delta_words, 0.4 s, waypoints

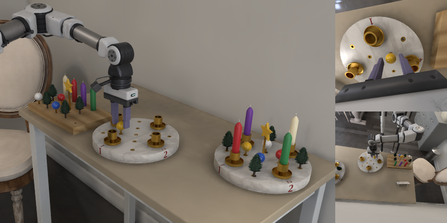R -127 503 1157, 1 100 -1, -75 1 67, 42. Base. Camera 575, 2 37 93, 100 -5 0

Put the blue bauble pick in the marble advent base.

R left 35 up 47 away 22 tipaway 0 B501500500
